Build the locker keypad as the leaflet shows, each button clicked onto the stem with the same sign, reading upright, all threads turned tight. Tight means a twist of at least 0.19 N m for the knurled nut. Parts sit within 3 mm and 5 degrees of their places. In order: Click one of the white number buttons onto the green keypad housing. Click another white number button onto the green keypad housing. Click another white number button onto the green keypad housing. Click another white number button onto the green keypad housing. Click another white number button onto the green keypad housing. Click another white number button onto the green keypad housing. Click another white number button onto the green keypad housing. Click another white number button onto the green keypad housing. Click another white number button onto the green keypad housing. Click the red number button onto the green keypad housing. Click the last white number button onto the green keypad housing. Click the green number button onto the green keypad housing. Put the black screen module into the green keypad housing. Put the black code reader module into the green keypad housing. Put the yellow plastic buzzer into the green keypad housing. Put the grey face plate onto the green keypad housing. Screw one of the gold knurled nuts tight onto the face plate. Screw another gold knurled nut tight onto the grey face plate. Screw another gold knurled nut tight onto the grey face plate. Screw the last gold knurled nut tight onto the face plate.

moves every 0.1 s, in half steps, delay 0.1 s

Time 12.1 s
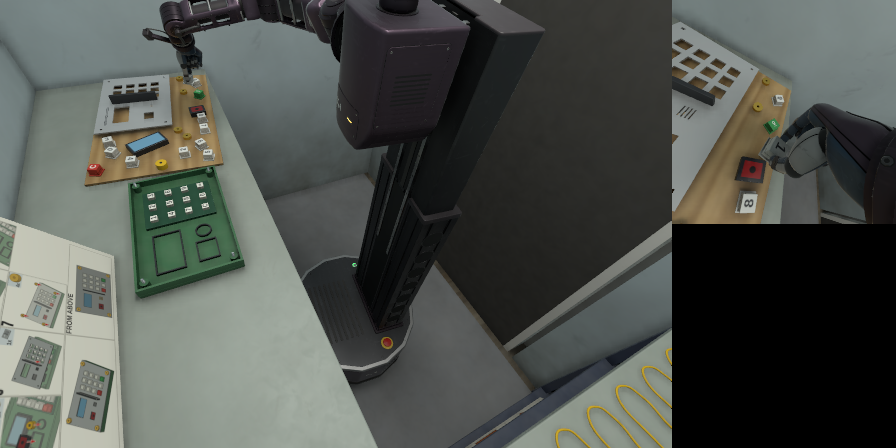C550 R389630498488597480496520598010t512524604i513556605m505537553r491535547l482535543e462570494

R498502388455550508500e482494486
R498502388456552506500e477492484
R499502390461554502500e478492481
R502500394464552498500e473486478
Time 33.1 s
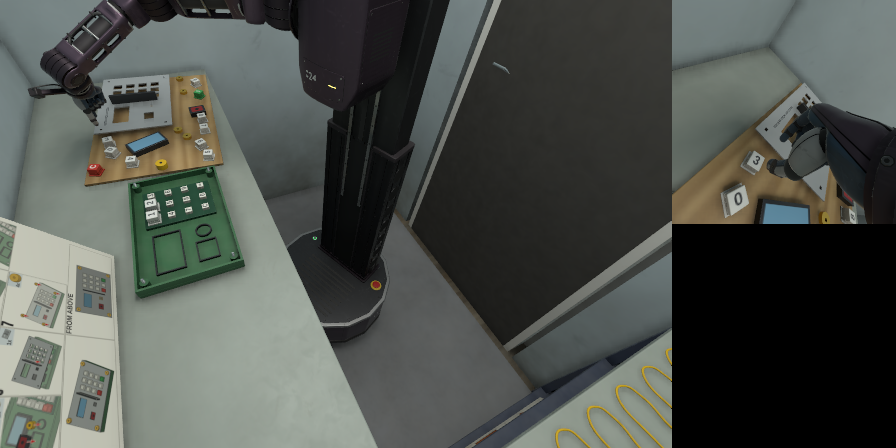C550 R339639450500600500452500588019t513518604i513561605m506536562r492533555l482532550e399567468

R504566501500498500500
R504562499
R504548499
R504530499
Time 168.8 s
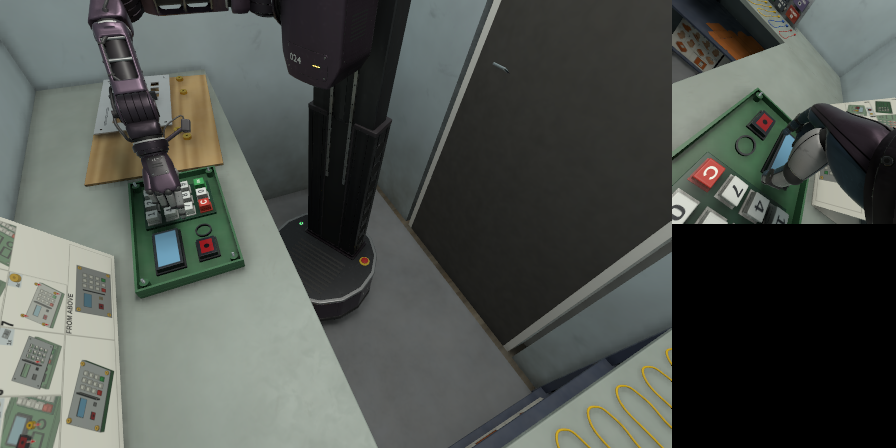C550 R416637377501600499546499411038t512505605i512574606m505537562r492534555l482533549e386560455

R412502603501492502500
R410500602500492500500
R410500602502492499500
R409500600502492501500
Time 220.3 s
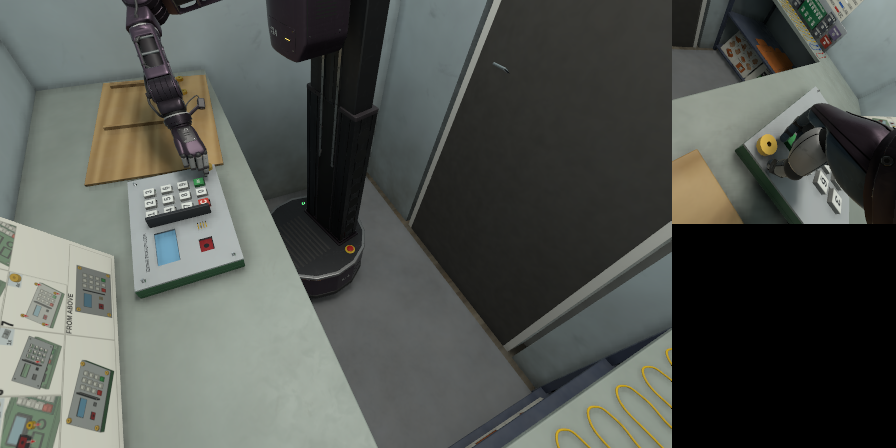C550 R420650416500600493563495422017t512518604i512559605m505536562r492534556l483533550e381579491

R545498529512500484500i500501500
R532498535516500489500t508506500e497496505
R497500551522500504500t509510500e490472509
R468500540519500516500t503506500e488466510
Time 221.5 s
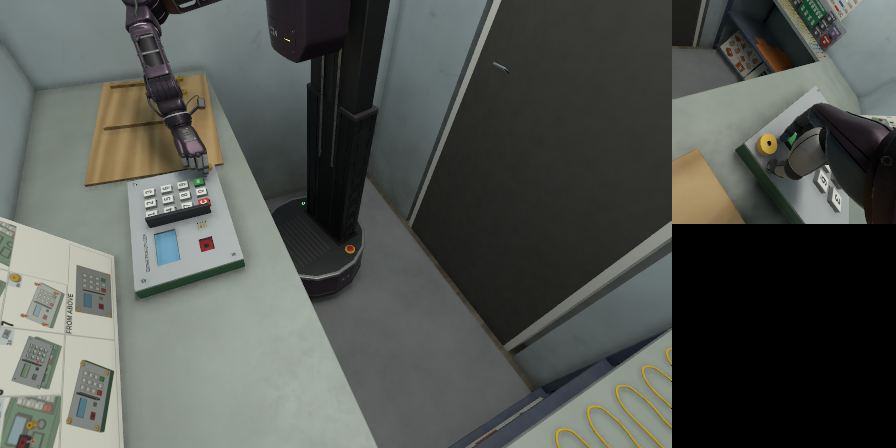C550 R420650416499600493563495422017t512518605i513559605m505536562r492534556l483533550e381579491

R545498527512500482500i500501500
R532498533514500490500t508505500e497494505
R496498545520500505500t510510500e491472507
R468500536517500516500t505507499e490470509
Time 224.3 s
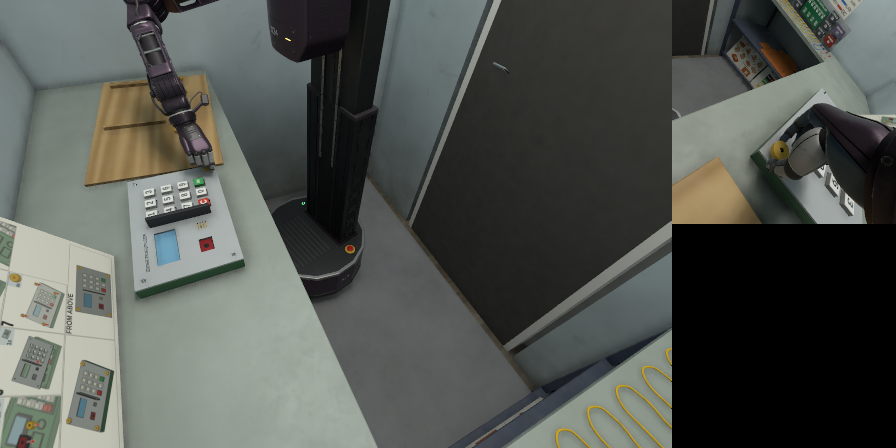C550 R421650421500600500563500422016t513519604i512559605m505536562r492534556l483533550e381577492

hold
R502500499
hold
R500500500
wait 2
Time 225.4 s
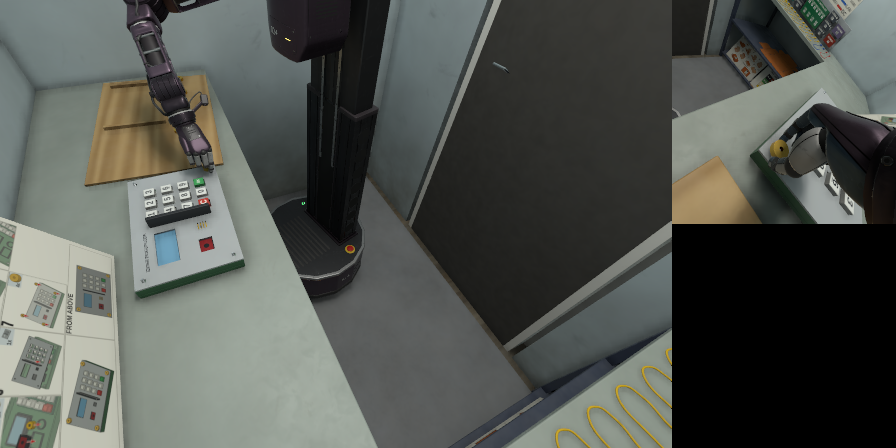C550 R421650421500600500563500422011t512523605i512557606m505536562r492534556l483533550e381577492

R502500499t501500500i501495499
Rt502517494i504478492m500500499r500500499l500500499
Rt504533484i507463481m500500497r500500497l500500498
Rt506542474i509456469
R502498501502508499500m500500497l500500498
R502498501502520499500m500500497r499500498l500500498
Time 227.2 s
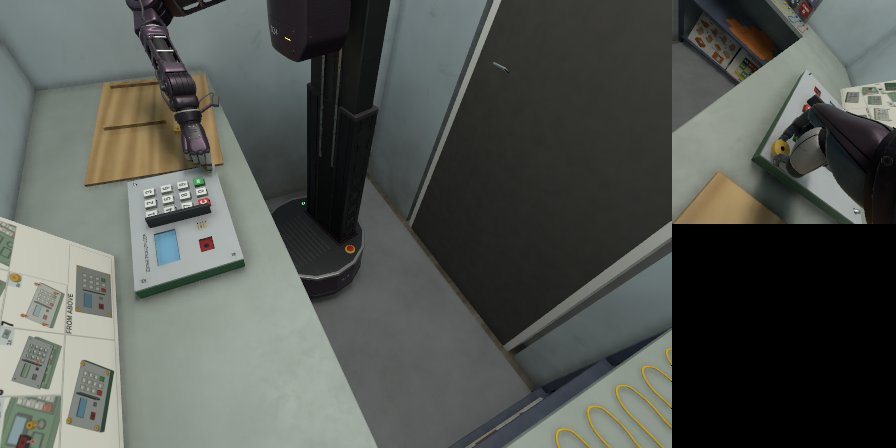C550 R421651422500600500538500407007t509527603i514556605m505537553r492535548l482535543e381582497

R499498498500518500500
R499498498500516500500
R499498498501516502500
R499498498501518502500
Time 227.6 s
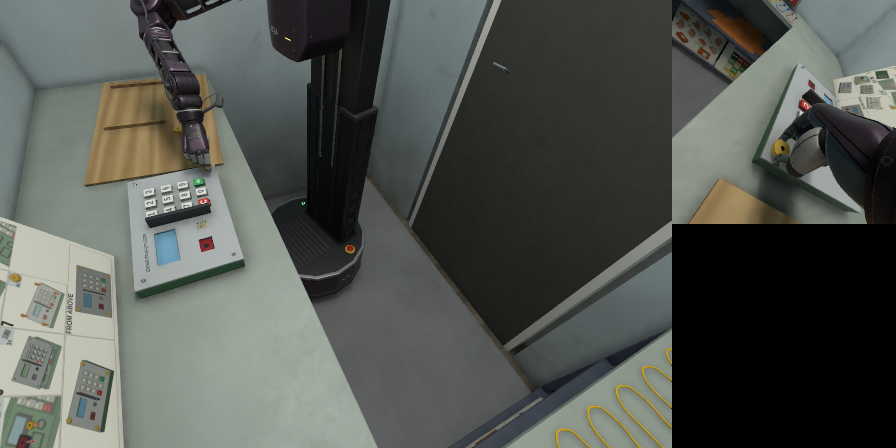C550 R421651422501600500527500404007t509527603i514556605m505537553r492536547l482535543e382585498

R499498498501518502500
R499498498500518500500t514539474
R499498498500518500500
R499498498500518500500
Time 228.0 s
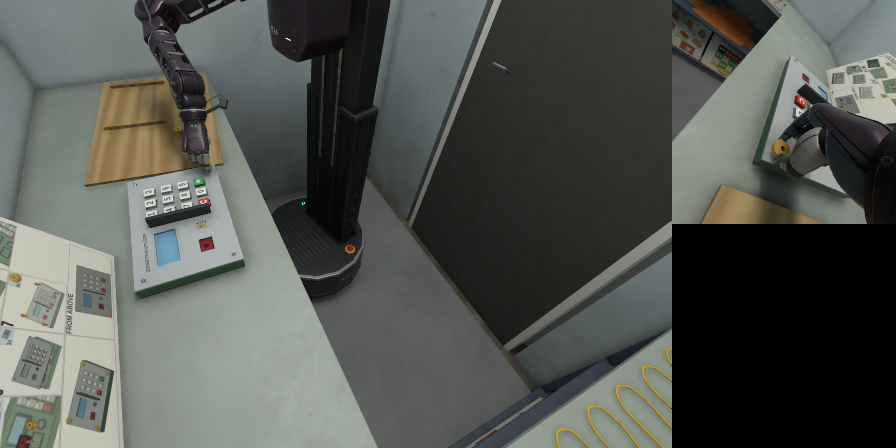C550 R421650422501600500516500401007t509527603i514556605m505537553r492536547l482535543e383589500

R499498498501518502500
R499498496501518502500
R499498498501516502500t515539474
hold
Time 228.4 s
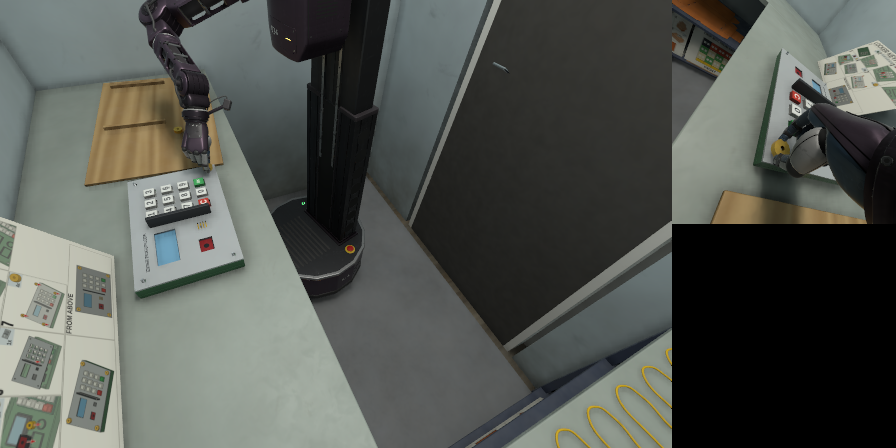C550 R421651422501600500505500400007t508527603i514556605m505537553r492536547l482535543e384591500

hold
hold
R499498498500508500500
R499498498500514500500t516539474i510456472
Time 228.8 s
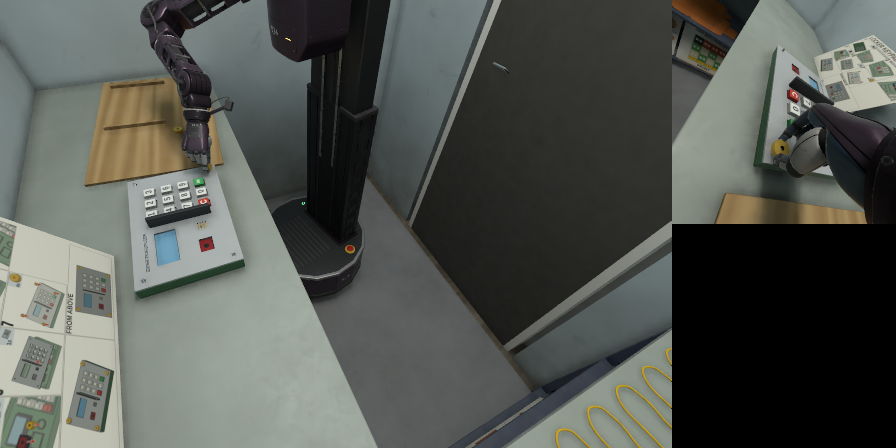C550 R421650422501600500502500400007t509527603i514556605m505537553r492536547l482535543e384592500

R499498498501518502500
R499498498501516502500
R499498498501512502500
Rt516540473i511456472
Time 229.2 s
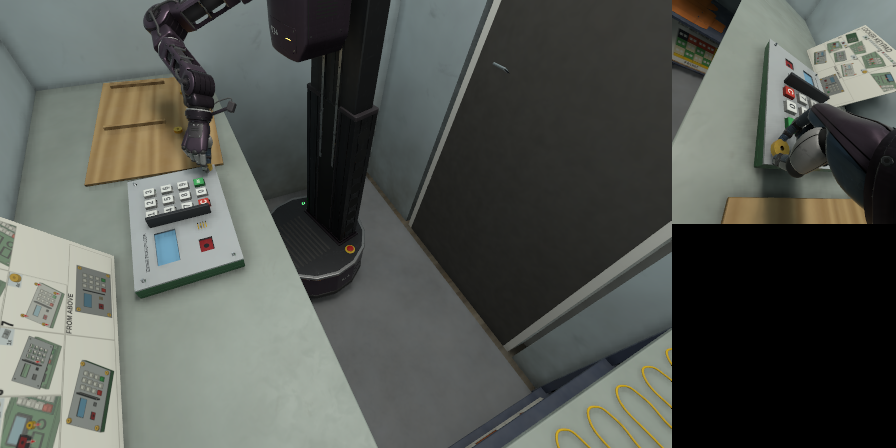C550 R421650422500600500493500400007t510527603i514556605m505537553r492536547l482535543e385594500

hold
hold
R500498500t510523490i504474490
R502496501t499500500i501500500
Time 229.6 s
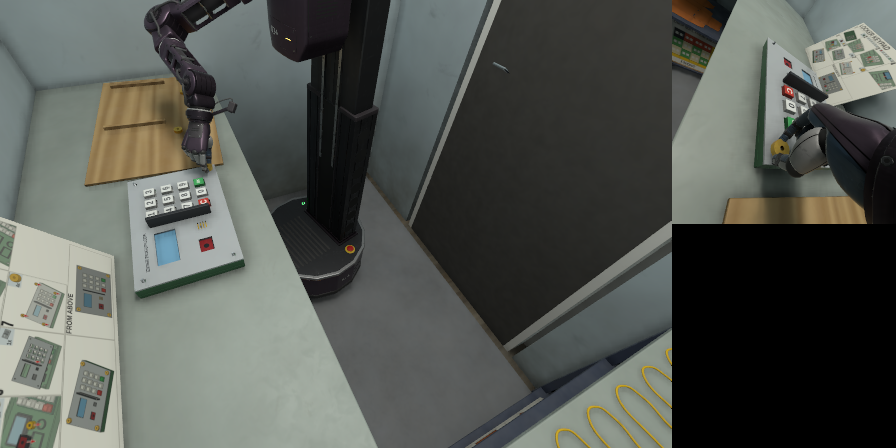C550 R421650421500600500492500400008t510527603i513556605m505537553r492536547l482535543e385594500

R503496503500502500500t500498500i501502500
R503490503t500497500i501504500
R501468504t502490500i500507500m500499502r500500501l500500501e489476497
R494444510502502499500t503491500i500507499m500500505r500497503l501498502
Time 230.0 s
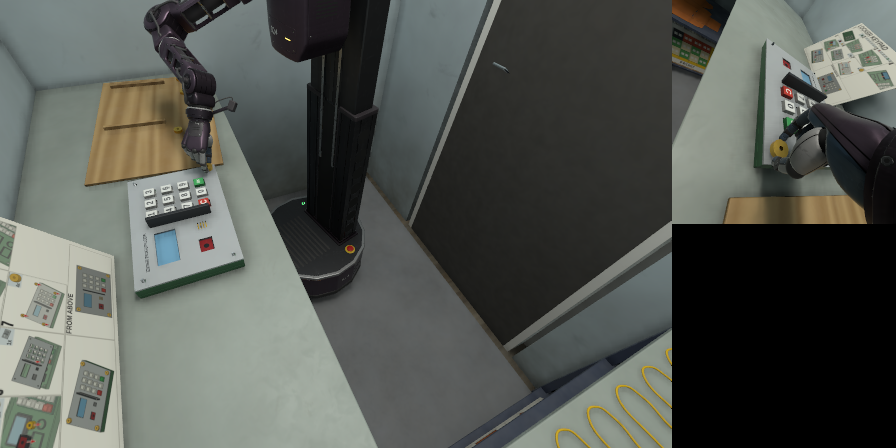C550 R421648422501600499491499400014t509522604i514561606m505537553r492536547l482535543e385593500

R473436539502508499500t502494501i499505500m500499506r500498505l500498504
R448444573502516499500t502499501i499498500m500500505r500499503l500499503
R427466597500522500500m500500504r500500502l500500502
R418484610500526500500m500500503r500500502l500500501
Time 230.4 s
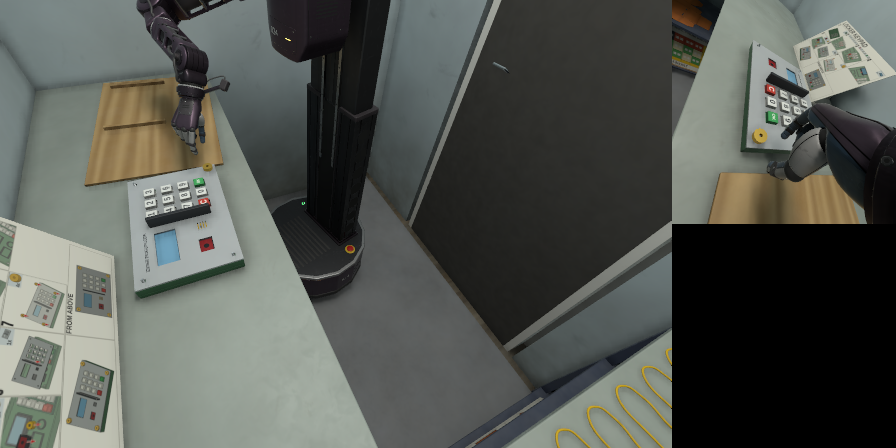C550 R412637434501600500482500402021t512516605i513563605m505536560r492534551l482533547e380585514

R417498612501526502500l500500501e500462635
R417500610502526501500r500500502l500500501
R416500608502526501500m500500501r500500502l500500501
R419500605502526499500l500500501
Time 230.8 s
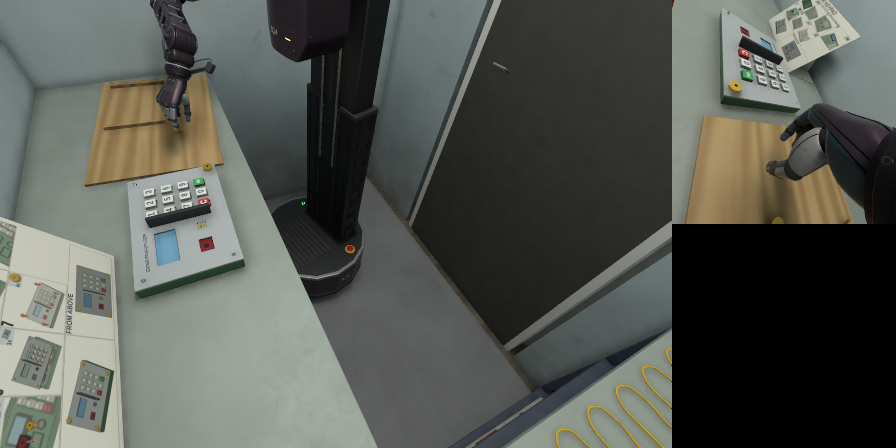C550 R397637453500600500467500406020t512517605i513562605m505536562r492533553l482533548e380580534

R432500590500522500500l500500501
R450500568500516500500r500500501l501500502
R469500540500510500500
R483500521
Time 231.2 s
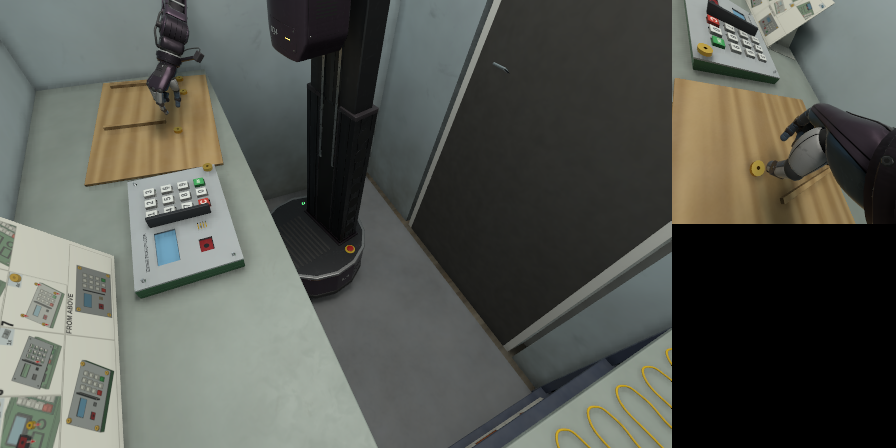C550 R385637470500600499454500411020t512517605i513562605m505536562r492533555l482533550e387572555

hold
hold
R502500499
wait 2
R501522498t500498500i500502500
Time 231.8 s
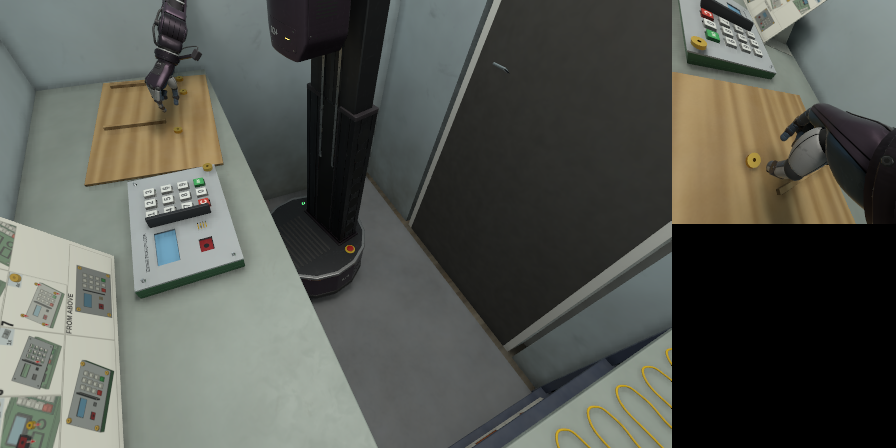C550 R384637471500600500454500411020t512517605i513562605m505536562r492533555l482533550e388572556

R501544498502502501500
R501568496i500501500
R501576496
R501572498
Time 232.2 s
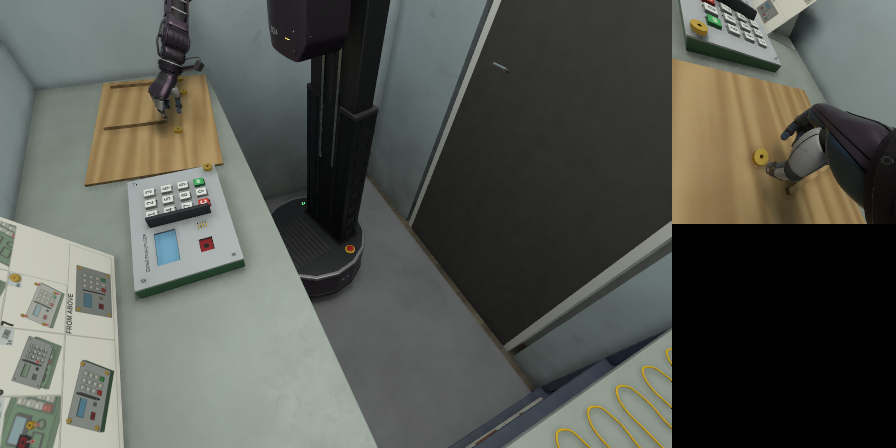C550 R383646471500600501453501412022t512515605i513564605m505536562r492533555l482533550e387575554

R502556499
R502538499
R502522499
hold
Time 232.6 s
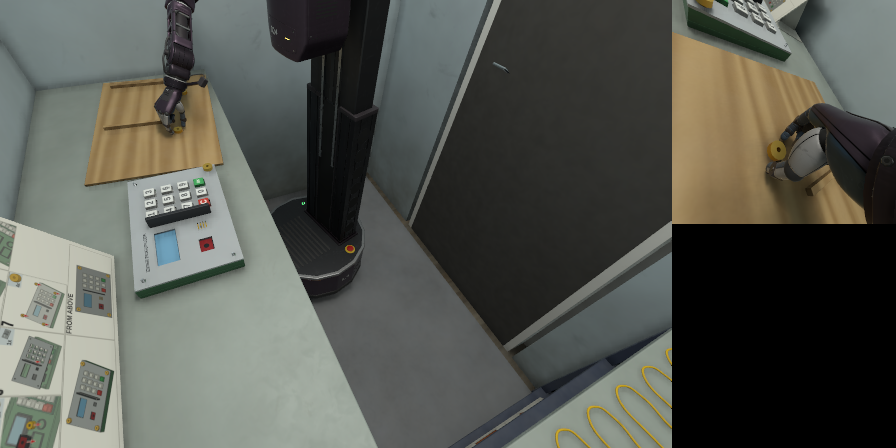C550 R383657471500600501453501412022t512515605i513564605m505536562r492533555l482533550e387582550

hold
R501500498
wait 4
R501500498
hold
hold
Ri500501500
hold
hold
Rt501506500i500495500
hold
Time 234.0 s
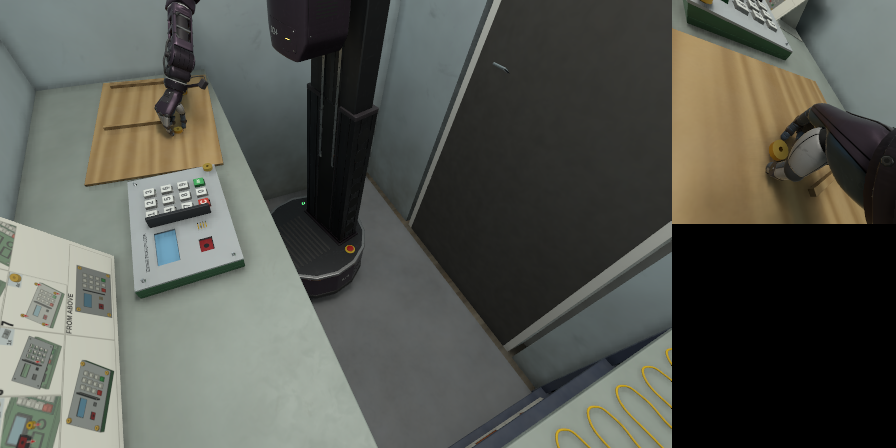C550 R383657471500600501453500412021t512516605i513563605m505536562r492533555l482533550e387582550

Rt500506500
Rt500506500i500495500
Rt500505500i500495500
Rt500505500i500495500
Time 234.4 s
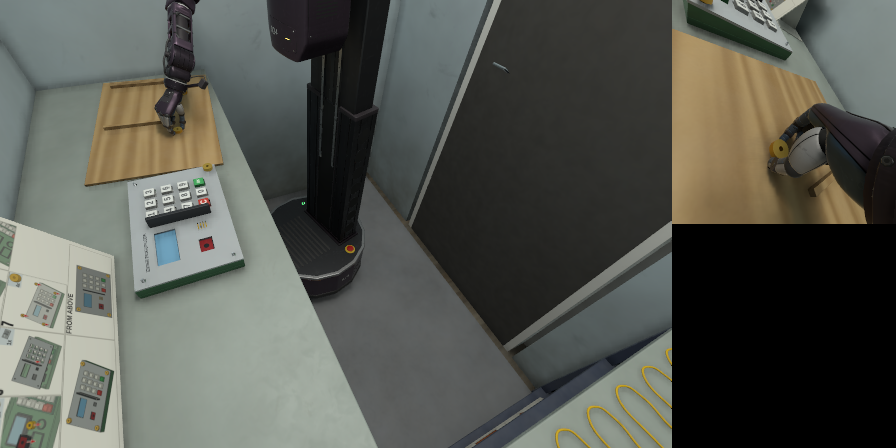C550 R383657471500600501453500412012t513522605i513558606m506536562r492533555l482533550e387582550

Rt500502499i500497499
Rt501507498i501493498m500500498r500501499l500500499
R500486500m500500497r500500497l500500498e496486501
R500458500t501508498
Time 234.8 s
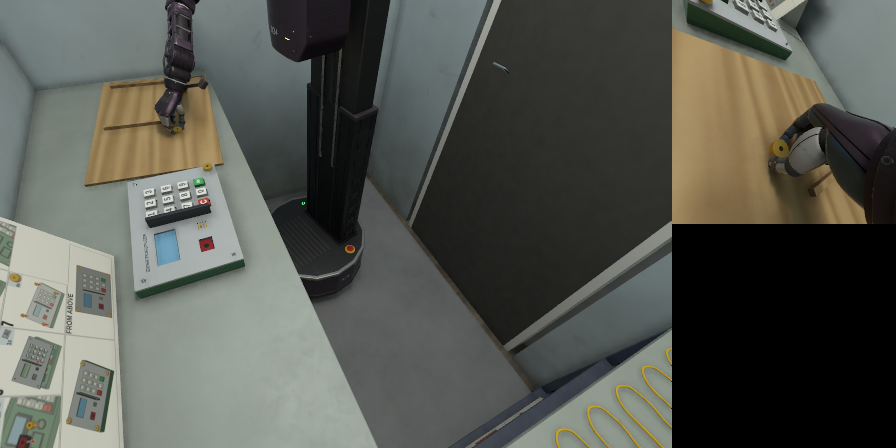C550 R383657471500600501453501412011t513523605i513556605m506536561r492534555l482533550e387582550

R499424490t500507498m500500497l500500498
R501400475500502500500m500500497r500500498l500500498
R499406444500508500500
R497440407500516500500
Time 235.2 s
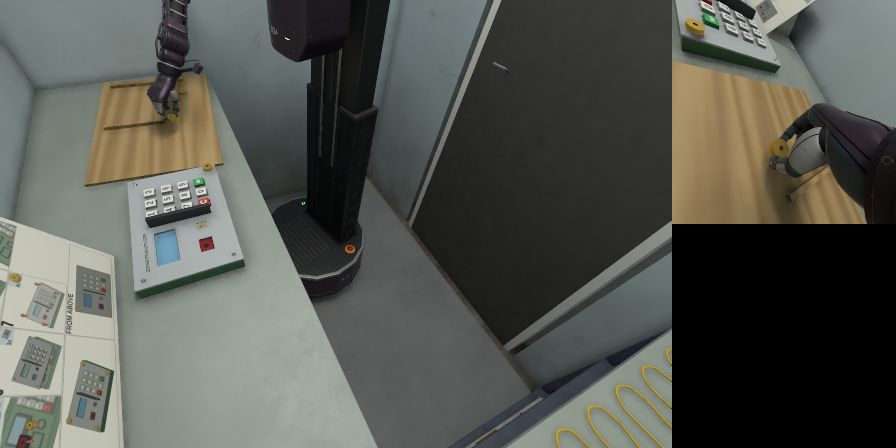C550 R383640466500600500451500413010t512523604i513556605m506536557r492533552l482533547e385575550

R494474375500520500500m500501498r499501499l500501499
R491492363500522500500e468532364
R493496363500522500500e479526358
R494498365499524502500t502506499r500501499l500500499e491522357
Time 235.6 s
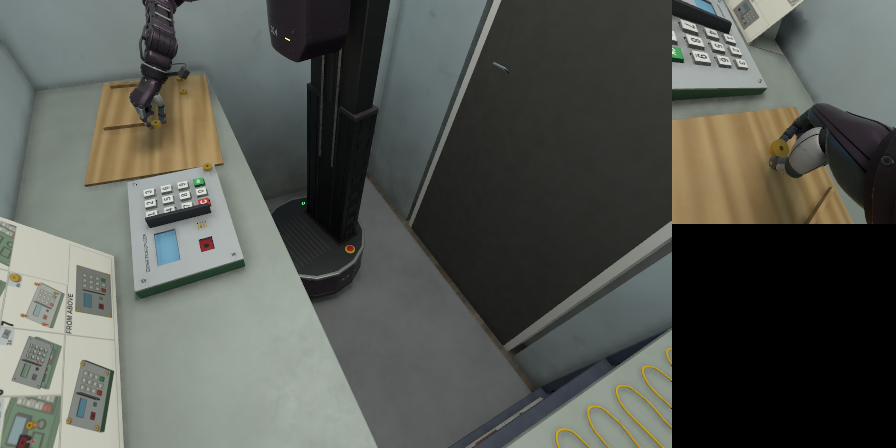C550 R381637442501600501440501420011t512523604i513556605m506537555r491534551l482534546e379581525

R495500362499524502500
R493500363499524502500
R494502365499522502500
R493510371499522502500
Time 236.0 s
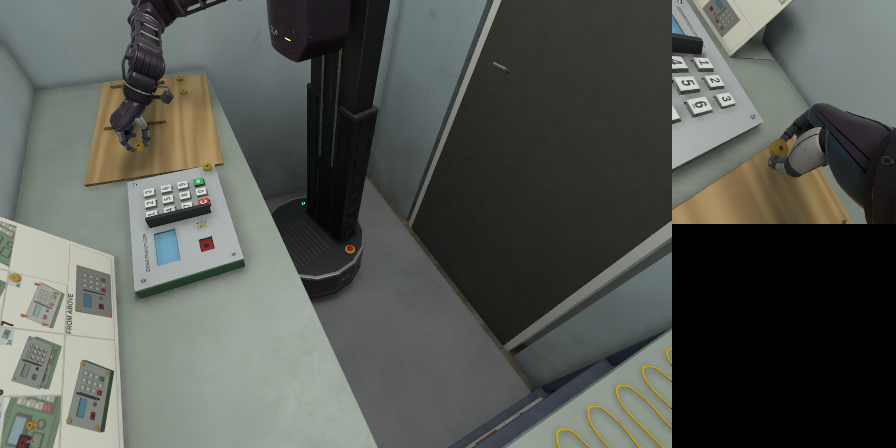C550 R379637416500600501428501431011t513523605i513556605m506537555r492535550l482534545e381584498

R496524395498518501500
R499546444
R500552485
R501540502499500502500e509516495
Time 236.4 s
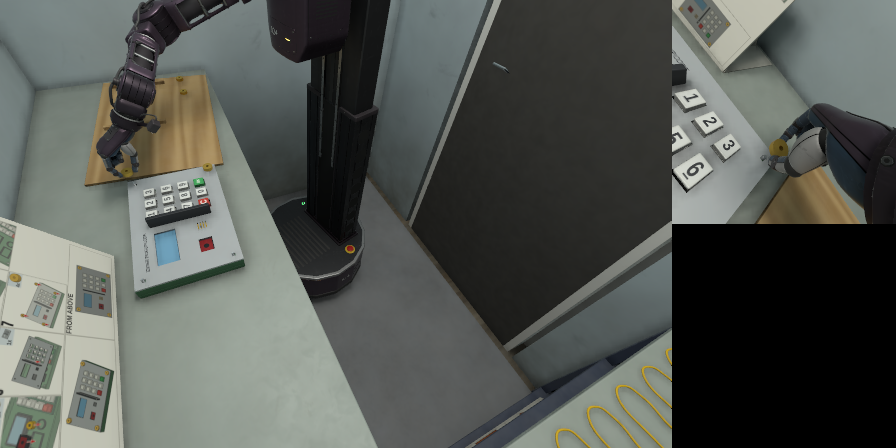C550 R379644402501600501423501437011t513523605i513556605m506537555r492535550l482534545e388589484

R501520502
hold
Rt500507499
hold
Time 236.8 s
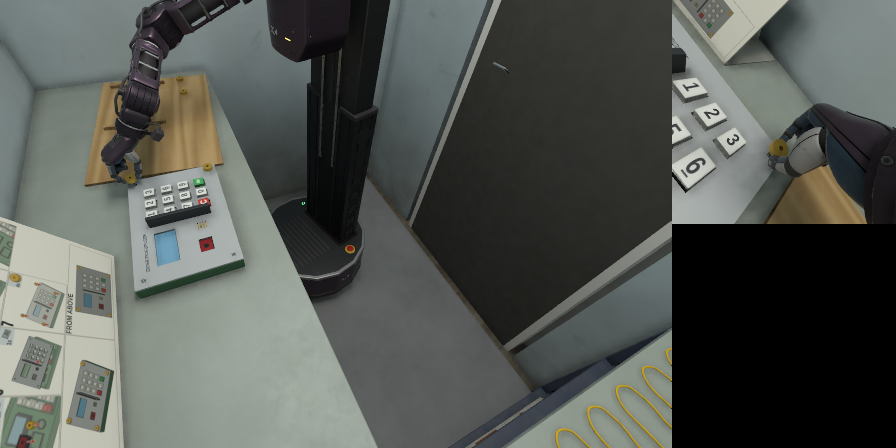C550 R378647402500600500423500437011t513523605i513556605m506537555r492535550l482534545e389589483

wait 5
R502498501
hold
hold
hold
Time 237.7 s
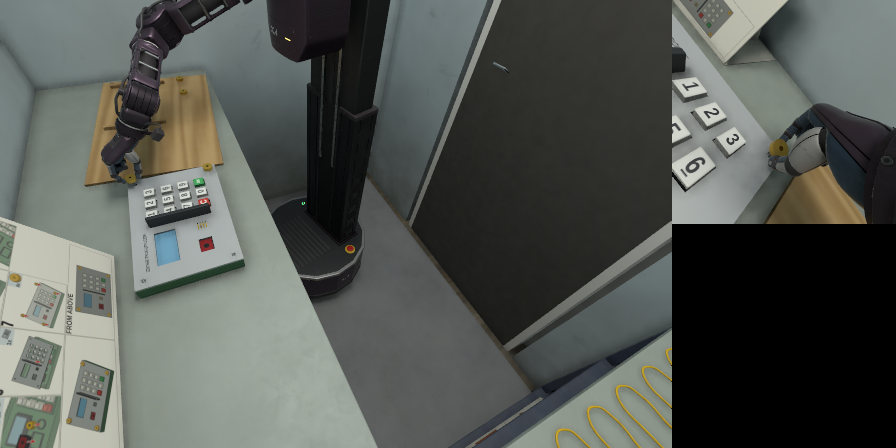C550 R378647402500600500423500437011t513523605i513556605m506537555r492535550l482534545e389589484

R504498501
R507498502502500501500
hold
R504500501
R504504499
R504506499
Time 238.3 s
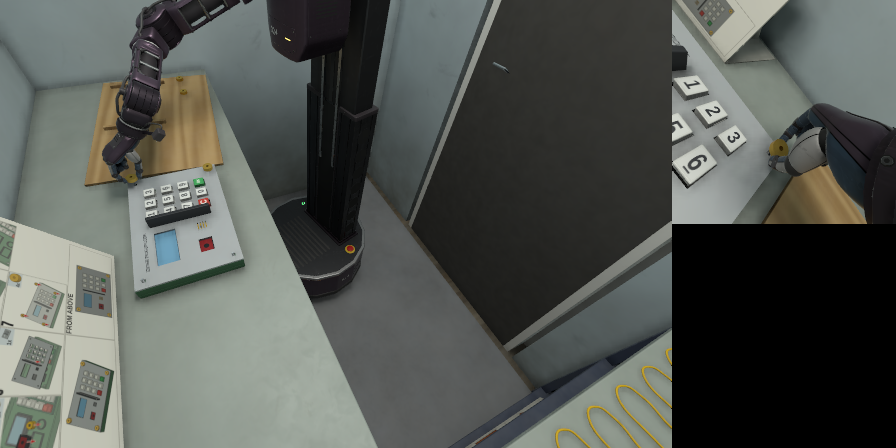C550 R379647403499600501423500437011t513523605i513556605m506537555r492535550l482534545e389590484

R504508499
R502508501
R502508501
hold
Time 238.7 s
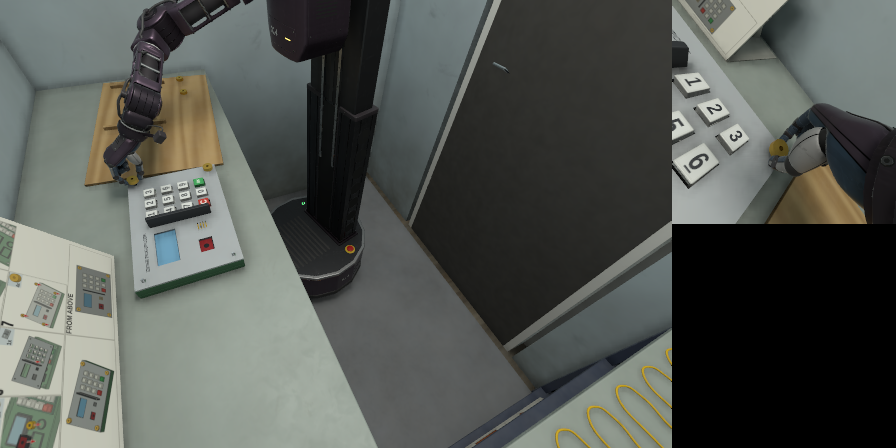C550 R379649402499600501423500437011t513523605i513556605m506537555r492535550l482534545e389590483

R504504499
hold
hold
R502498501
